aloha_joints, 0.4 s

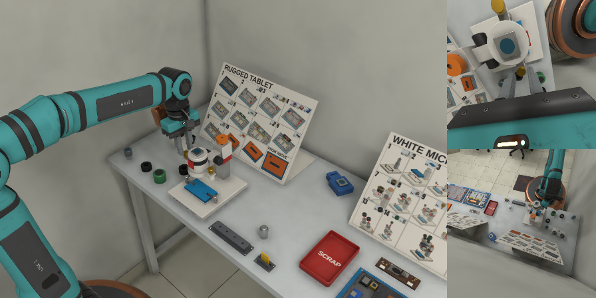R joints -12 -11 113 -4 77 -78, 540 92 169, 1 -7 -100, -100 -2 -1, 25. Base. Camera 28 -745 934, 49 61 -62, 77 -64 -3
[-0.217, -0.185, 1.978, -0.074, 1.346, -1.357, 0.23, 0.000, 0.000, 0.000]

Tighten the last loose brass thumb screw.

[-0.217, -0.181, 1.988, -0.075, 1.336, -2.172, 0.23, 0.000, 0.000, 0.000]
